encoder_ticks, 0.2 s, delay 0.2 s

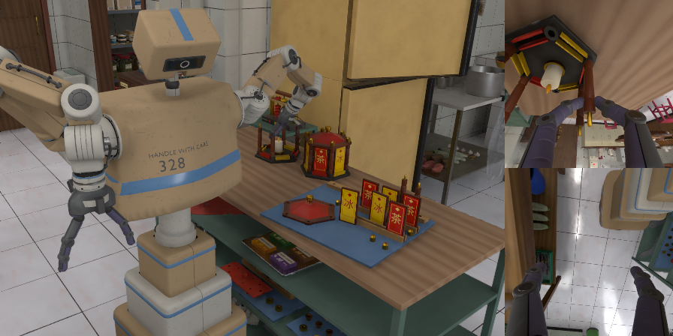R joints -9 138 21 128 -59 38 63, 290 -373 243, 0 0 -100, 0 100 0, 126, tips 0 -74 146, 0 74 147. L joints 48 125 -116 71 -64 23 140, -258 675 122, -53 -14 -84, 26 -97 0, 11, tips 0 15 145, 0 -13 145. Torso joints 430. Base. Camera 1140 -734 790, -68 63 -38, 67 74 1
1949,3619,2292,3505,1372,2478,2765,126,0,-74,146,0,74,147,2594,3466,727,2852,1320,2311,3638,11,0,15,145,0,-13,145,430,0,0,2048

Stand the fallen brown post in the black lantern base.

1949,3619,2293,3505,1372,2478,2766,126,0,-74,146,0,74,147,2593,3452,727,2849,1315,2310,3645,0,0,-9,133,0,22,124,430,0,0,2048
